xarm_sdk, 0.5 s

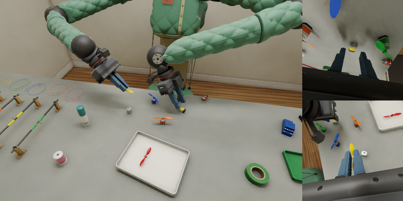R 813 -86 106, 13 74 -66, 99 -16 0, 7. L 776 139 40, 21 52 -83, -93 37 0, 34. Camera 1293 150 524, -71 -19 -68, -26 97 0
right.set_servo_cartesian([813.2, -86.4, 106.2, 179.9, -49.0, 80.6])
right.set_gripper_position(54)
left.set_servo_cartesian([776.1, 138.7, 40.3, -179.9, 34.0, -111.7])
left.set_gripper_position(260)

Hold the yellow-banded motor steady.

right.set_servo_cartesian([813.7, -86.7, 106.4, 180.0, -49.0, 81.0])
right.set_gripper_position(0)
left.set_servo_cartesian([779.8, 146.9, 17.5, -179.8, 34.0, -112.1])
